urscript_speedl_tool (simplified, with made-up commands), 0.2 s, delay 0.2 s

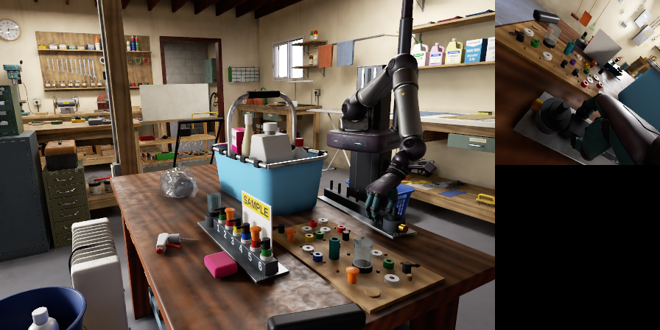R 412 405 986, -1 100 -2, -95 -1 -30, 29, tips 8 25 123, 20 69 125, 3 70 125, -11 43 56, -22 42 51. Base. Camera 435, -1 22 97, 100 3 0

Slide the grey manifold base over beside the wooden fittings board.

speedl(in_tool([0.002, 0.000, 0.002, 0.00, -0.01, 0.00]), a=5)
rq_move(219)
set_thumb([0.000, 0.000, 0.000])
set_index([0.000, 0.000, 0.000])
set_middle([0.000, 0.000, 0.000])
set_ring([0.000, 0.000, 0.000])
set_little([0.000, 0.000, 0.000])
set_base([0.069, 0.236, -0.08])
